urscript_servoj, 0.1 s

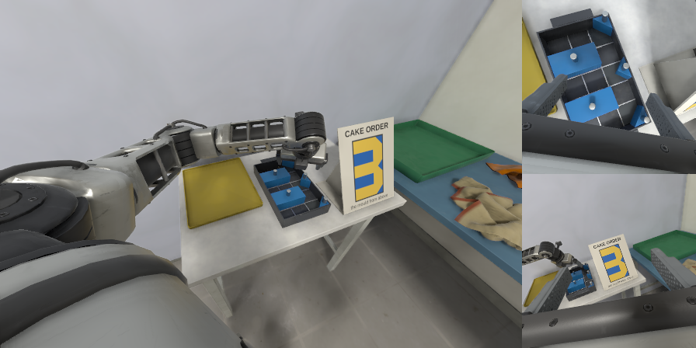R joints 6 37 60 136 -76 84 -12, 329 -321 432, 80 60 -7, 60 -80 2, 110. L joints 67 37 -70 103 -140 95 79, 540 191 175, 50 21 -84, 38 -93 -1, 110. Torso joints 464. Head 34 42. Camera 109 47 524, 62 42 -67, 56 -83 0
servoj([0.1117, 0.6393, 1.0397, 2.3765, -1.3341, 1.4726, -0.2079]) # right
rq_move(0) # right
servoj([1.1696, 0.6481, -1.2146, 1.7974, -2.4368, 1.6555, 1.3801]) # left
rq_move(1) # left
set_torso([0.464])
set_head([0.5934, 0.7339])

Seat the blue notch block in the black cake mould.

servoj([1.1682, 0.6519, -1.2132, 1.8069, -2.4326, 1.6638, 1.3849]) # left
rq_move(0) # left
set_head([0.5905, 0.7340])
